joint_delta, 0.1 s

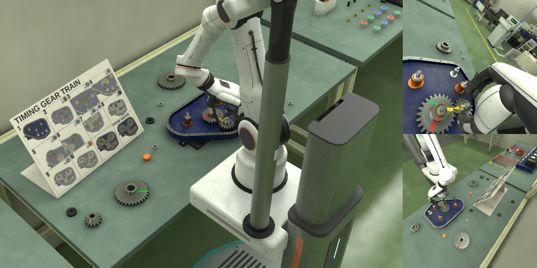R joints 13 17 132 -60 68 128, 369 -210 70, -1 -2 -100, -61 -79 2, 57, tips 22 27 176, 34 105 178, 9 106 178, -14 58 93, -30 56 83. Torso joints 540. Base. Camera -569 937 1322, 51 -54 -67, -73 -68 0

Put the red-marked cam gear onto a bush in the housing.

R492462477505558436501t499500500i500500500m500500500r500500500l501499501 B500500500
